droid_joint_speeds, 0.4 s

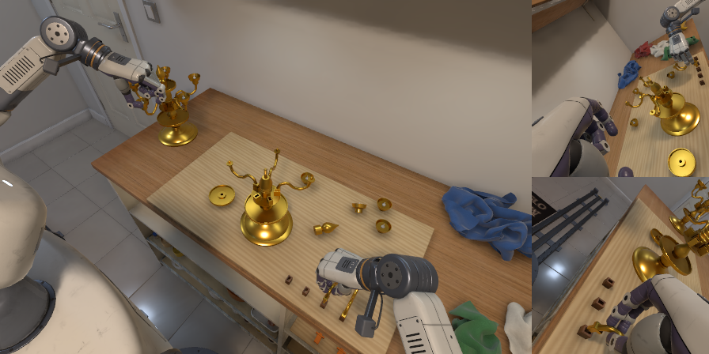R joints 48 71 -49 117 106 -70 -52, 425 -248 941, 5 -1 -100, 3 100 0, 3, tips 15 36 124, 24 55 126, 6 54 125, -10 41 57, -21 40 52. L joints 102 81 -72 105 131 -72 -33, 458 300 1195, 13 -27 -96, -43 85 -30, 25, tips 17 -19 106, 17 -74 107, 6 -44 74, -10 -40 66, -21 -39 60. Torso joints 675. Base. Camera 131 -288 1603, 54 40 -74, 59 -81 -1

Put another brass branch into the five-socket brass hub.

[0.13, 0.02, 0.04, 0.28, -0.37, 0.18, 0.97, 1.00, 0.000, 0.000, 0.000, 0.000, 0.000, 0.000, 0.000, 0.000, 0.000, 0.001, 0.004, -0.002, -0.001, 0.002, -0.002, 0.00, 0.00, 0.00, 0.00, 0.00, 0.00, 0.00, 0.74, 0.000, 0.000, 0.000, 0.000, 0.000, 0.000, 0.000, 0.000, 0.000, 0.000, 0.000, 0.000, 0.000, 0.000, 0.000, 0.000, 0.000, 0.000, 0.000]
